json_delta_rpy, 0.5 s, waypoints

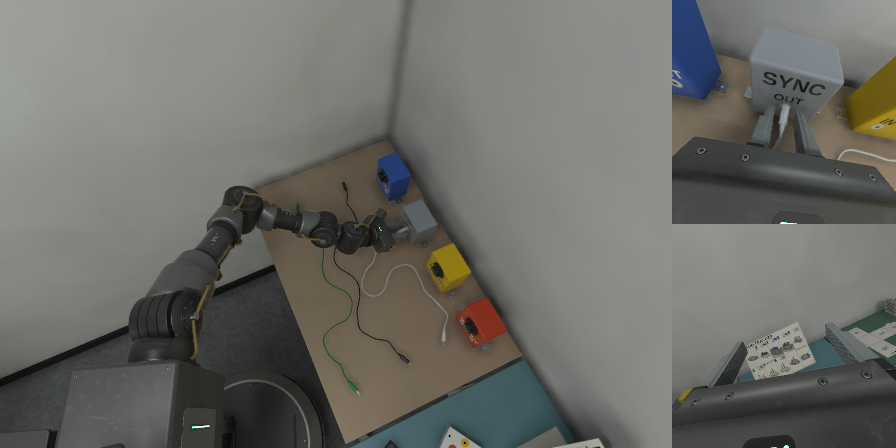R 473 -446 508, 99 13 -7, 12 -98 -13, 110. L 601 591 44, 80 29 -53, 35 -94 0, 28. Base. Camera 396 77 1200, 0 43 -90, 100 -7 -3

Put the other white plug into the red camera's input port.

{"right": {"position": {"x": -0.5, "y": -0.1, "z": 0.4}}, "left": {"position": {"x": -26.4, "y": -43.6, "z": 47.1}, "rotation": {"roll": 0.2, "pitch": 1.3, "yaw": -6.9}, "grip": 0.41}}
